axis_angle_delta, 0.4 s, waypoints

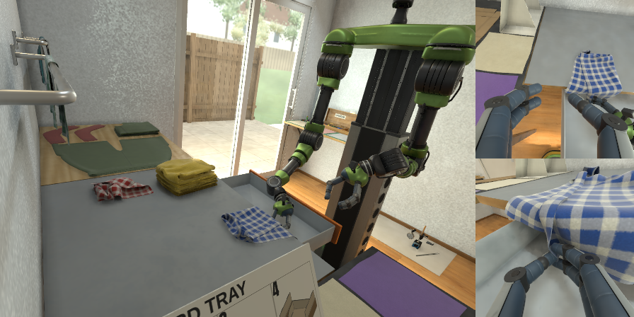R 539 14 763, 76 51 -41, 57 -82 1, 0, tips 0 -4 145, 12 3 147, -12 1 146. L 472 179 982, 74 0 -67, 0 -100 0, 40, tips 0 29 145, 12 -28 147, -12 -28 147. Base. Camera 1227 550 1382, -59 -72 -36, -80 59 12

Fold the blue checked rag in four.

right position: -2.6 0.7 3.0; rotation: 0.77 0.35 0.53 0.9; thumb: 0.0 3.0 -2.1; index: 0.0 -2.7 -1.7; middle: 0.0 -2.4 -1.5
left position: 0.0 0.0 0.0; rotation: 0.05 1.00 0.08 0.6; gripper: 4.0; thumb: 0.0 0.0 0.0; index: 0.0 0.0 0.0; middle: 0.0 0.0 0.0
base: 0.0 0.0 0.0
